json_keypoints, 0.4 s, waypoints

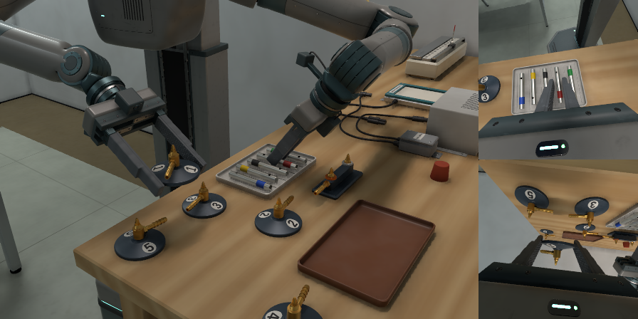R 508 455 100, 15 85 -50, -98 17 0, 79. L 232 496 23, -7 -57 -82, -99 12 0, 21. Camera 1003 866 446, -76 -46 -45, -51 86 -1
{"right": {"points": [490.5, 353.0, 159.9, 557.3, 446.5, 99.4, 459.6, 463.9, 99.8]}, "left": {"points": [240.1, 564.6, 121.0, 211.6, 498.1, 23.1, 252.3, 493.3, 23.1]}}

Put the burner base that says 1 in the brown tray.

{"right": {"points": [490.6, 352.8, 160.3, 552.4, 447.3, 100.0, 464.5, 462.9, 100.3]}, "left": {"points": [332.9, 524.7, 265.7, 300.5, 491.6, 153.1, 335.9, 471.2, 156.4]}}
